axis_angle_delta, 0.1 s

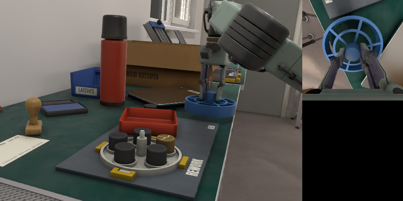R 598 -40 75, 0 0 -100, 100 -5 0, 36. Camera 285 819 247, 51 -83 -23, -84 -54 6

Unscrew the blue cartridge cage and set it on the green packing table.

position: 0.0 0.0 -1.8; rotation: 0.04 0.01 -1.00 2.2; gripper: 2.7
